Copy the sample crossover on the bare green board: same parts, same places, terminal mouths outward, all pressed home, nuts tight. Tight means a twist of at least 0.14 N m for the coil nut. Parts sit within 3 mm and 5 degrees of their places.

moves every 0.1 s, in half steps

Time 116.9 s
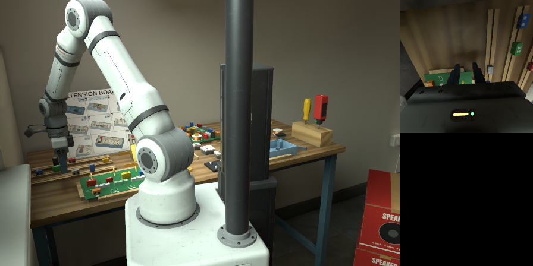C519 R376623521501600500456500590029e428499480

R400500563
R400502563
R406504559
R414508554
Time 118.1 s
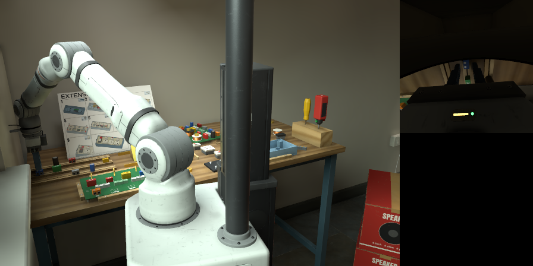C519 R345629541500600500456500590029e410525492

R502500499
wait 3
R500512500
R500524500
R499528498
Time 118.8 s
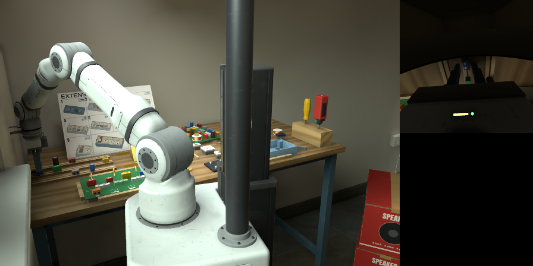C519 R345631541500600500456500590029e409526493

R499522498
R500512500
hold
hold
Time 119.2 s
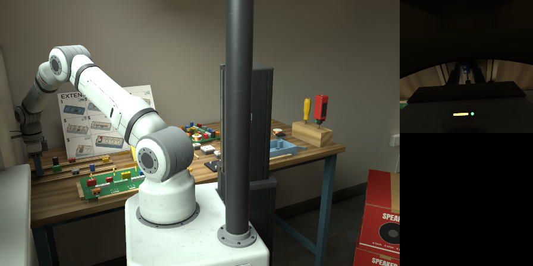C519 R345634541500600500456500590029e408527493

R500500500500500500471
hold
hold
hold
hold
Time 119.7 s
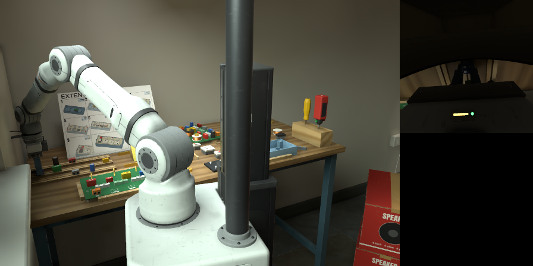C519 R345634541500600500456500590015e408528493

hold
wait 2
R500486500
R500470500
R502450499
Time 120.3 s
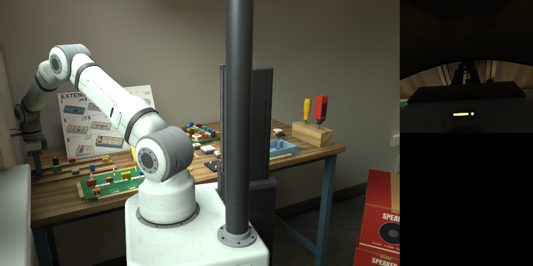C519 R345632541500600500456500590014e409526493

R507440496
R533446485
R560460472
R590478461
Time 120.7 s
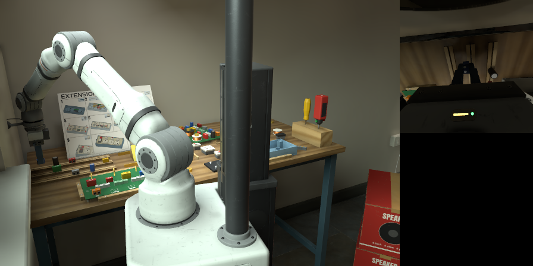C519 R351621538500600500456500590014e415516489

R609490453
R620498447497500499500
R620498447
R620500447
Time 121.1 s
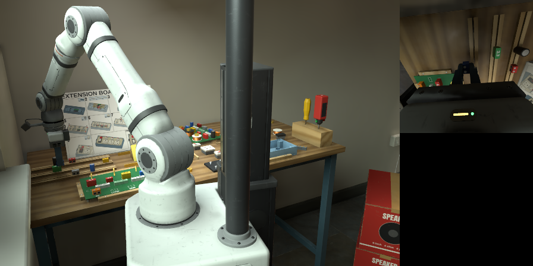C519 R374620527500600500456500590014e429501482

R620500447
R620500447
R618498448
R618498448
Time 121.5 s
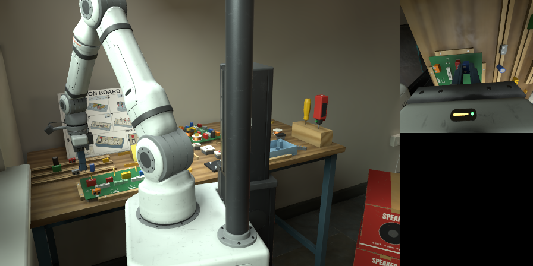C519 R399620516500600500456500590014e442490475

R616500448
R605508454
R587518462
R559532475
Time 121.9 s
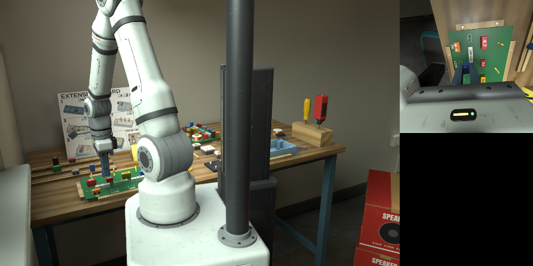C519 R421622506500600500456500590014e453484470

R533540485
R513536494
R502522499
R500512500
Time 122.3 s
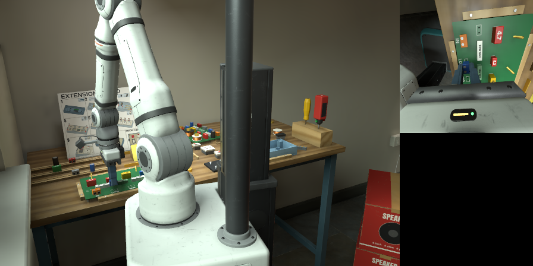C519 R425629504500600499456501590014e451487474

hold
R500502500
hold
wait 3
R500502500
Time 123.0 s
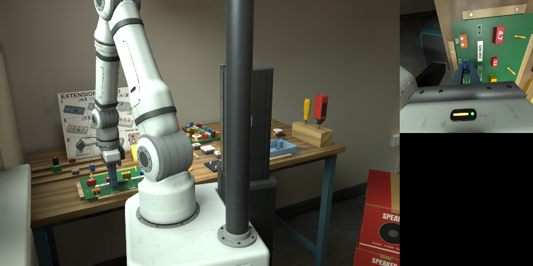C519 R425630505500600500456500590014e450487474

R499506498
R499510498
R502510499
R500510500
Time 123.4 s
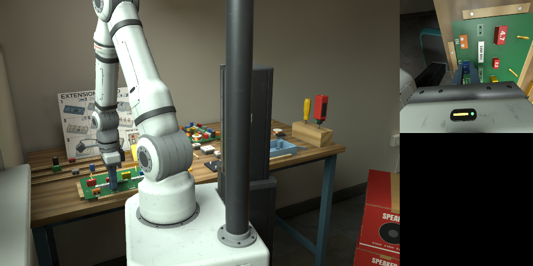C519 R425632504500600499456501590014e449488476

R500512500
R500512500
R500512500
R500512500
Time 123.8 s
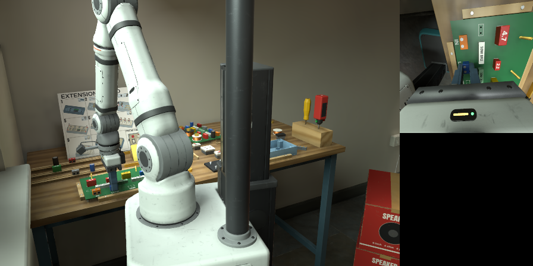C519 R425633504500600500456500590014e448489477

hold
R498500501
hold
R500500500
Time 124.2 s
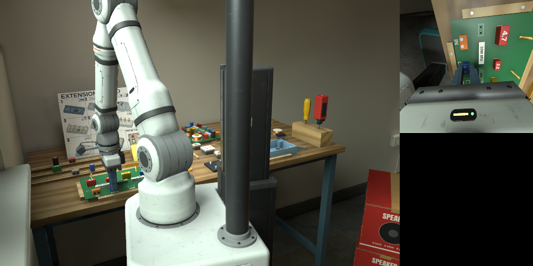C519 R425634504500600500456500590014e448489477

hold
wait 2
R500500500500500500510
R500500500500500500509
hold
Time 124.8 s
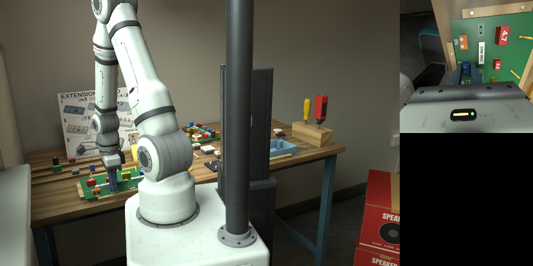C519 R425634504500600500456500590024e448489477

hold
hold
R500492500
R500480500
R499466503
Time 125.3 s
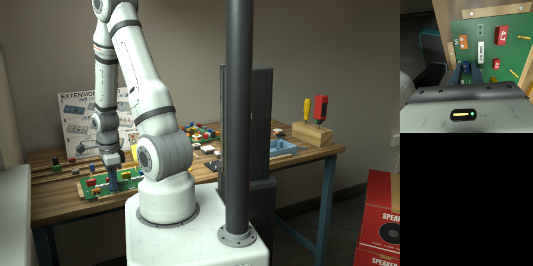C519 R425632504500600500456500590023e449488476

R494454506
R473456521
R448468540500500500506
R425484555
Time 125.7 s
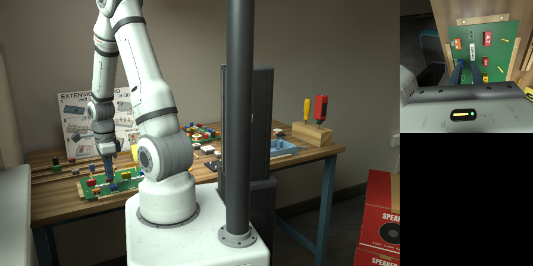C519 R420624509500600500456500590023e452486472

R417494562
R414500565
R414502567
R412500568
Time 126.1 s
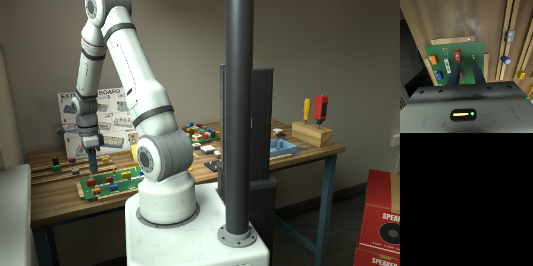C519 R402623522500600500456500590029e442492480

R414500565
R419502561
R425506555
R441514546
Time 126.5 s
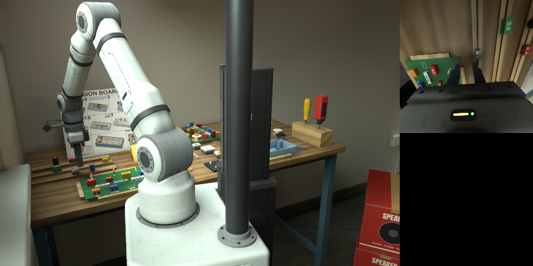C519 R385623535500600500456501590029e433501487

R458522532
R476524518
R490520507
R498512501
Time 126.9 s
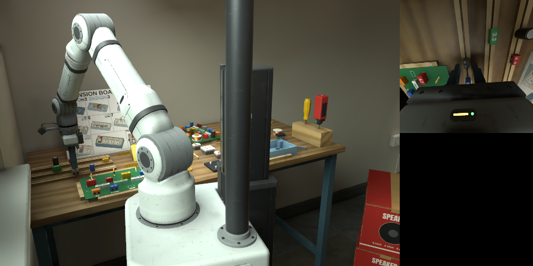C519 R379628540500600500456501590029e428507491

R500506500
hold
hold
hold
R502514499
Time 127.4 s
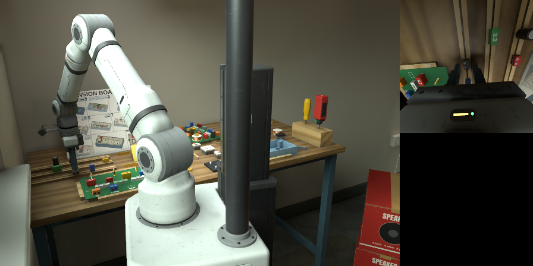C519 R379629540500600500456500590029e428507492

R502526499
R502530499500498500500
R502524499
R502514499
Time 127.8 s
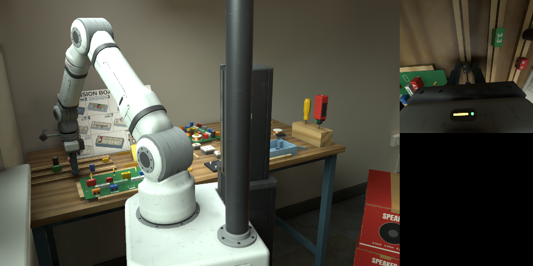C519 R379634540500600500455500589029e426510493

hold
hold
R500500500500500500471
hold
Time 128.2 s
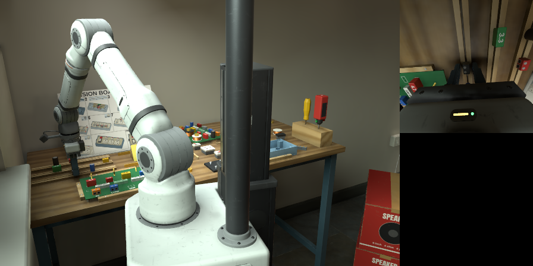C519 R380635540500600500455500589025e426510494

hold
hold
hold
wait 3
R500486500
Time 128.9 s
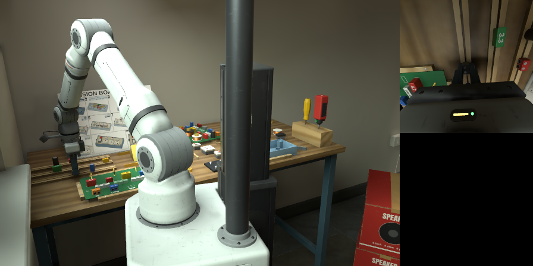C519 R380635540500600500455500589014e426510494

R500472500
R502452499
R506440498
R525444488
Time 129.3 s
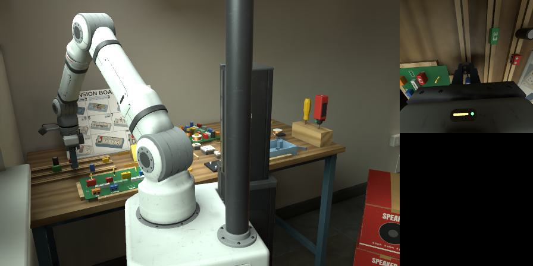C519 R380626540500600500455500589014e429505490

R551460475
R578478462
R595490455
R602496451
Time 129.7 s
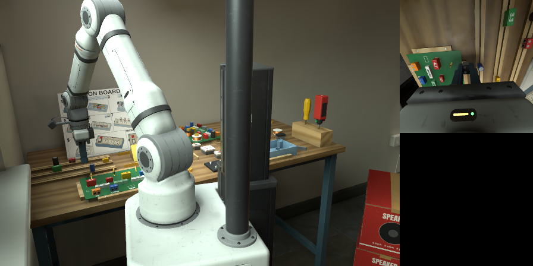C519 R394621532499600500455499589014e439496484

R602498451
R599500450
R601500449
R602500451
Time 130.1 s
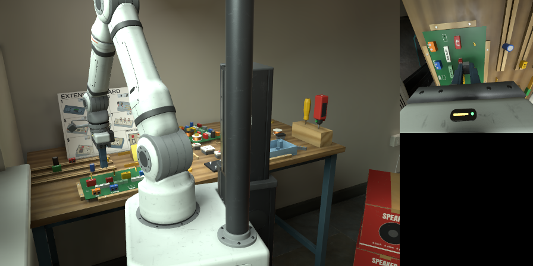C519 R415621522499600500455499589014e450488477

R600502451
R591508456500502500500
R580518460
R554532472
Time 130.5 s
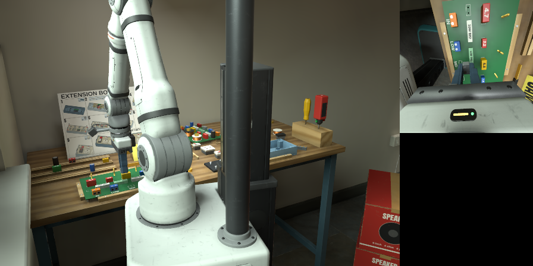C519 R435622513499600501456499590014e460484472

R529540486
R510534497
R502522499
R499510498
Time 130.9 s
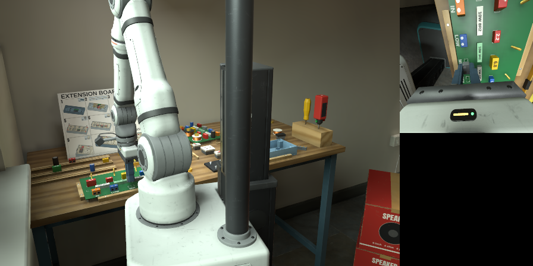C519 R438629511500600500456499590014e458486477

R500506500
hold
R500502500
hold
hold
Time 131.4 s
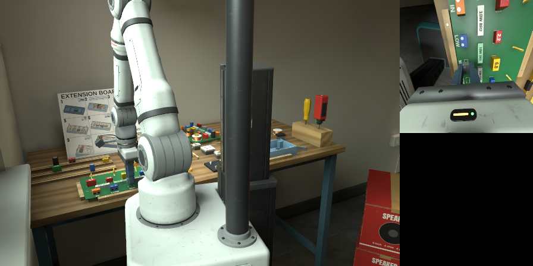C519 R438630511500600501456499590014e457486478

hold
R500500500
R500504500
R500508500
R500510500
R500510500
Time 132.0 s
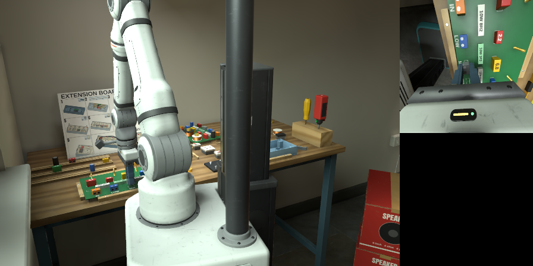C519 R438632511500600500456499590014e456487479

R500512500
R500512500
R500512500
R500512500
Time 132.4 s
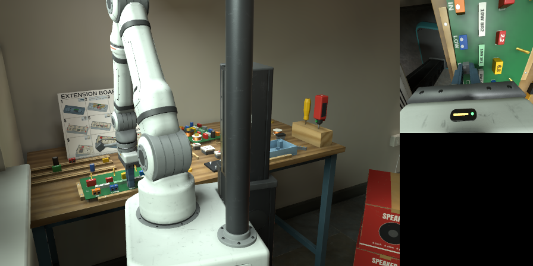C519 R438634511500600500456499590014e455488481

hold
R500506500
R500500500500498500510
R500498500500500500509
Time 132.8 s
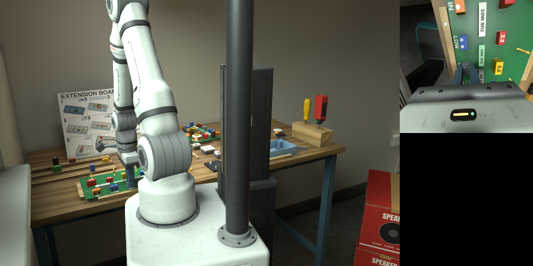C519 R438634511500600501456499590015e455489482

hold
R500498500500500500500
hold
hold
R498486501
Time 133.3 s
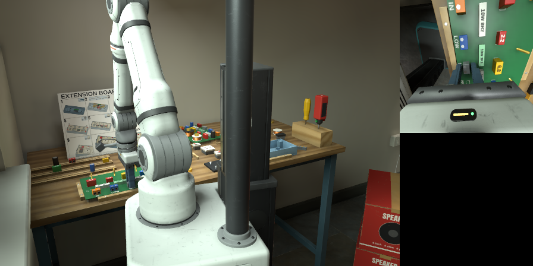C519 R438634511500600500456499590023e455488481

R498472501
R493458504
R483452514
R458460534
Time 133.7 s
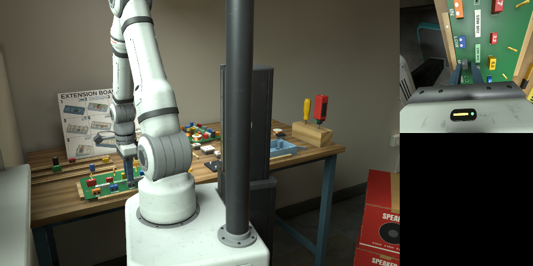C519 R437626512500600501456499590023e459485475

R431476553500500500506
R411492568
R403498577
R401500580500500500500
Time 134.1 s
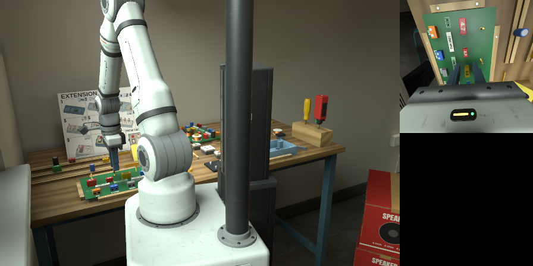C519 R420623525500600500456500590029e451489480

R400500580
R399500578500500500500
R399500578
R401500578
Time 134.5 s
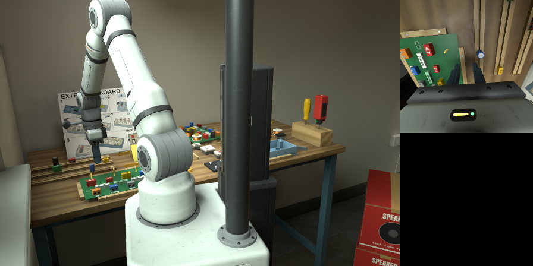C519 R399623542501600500456500590029e440499490

R401502578
R401502578
R403502577
R411502570
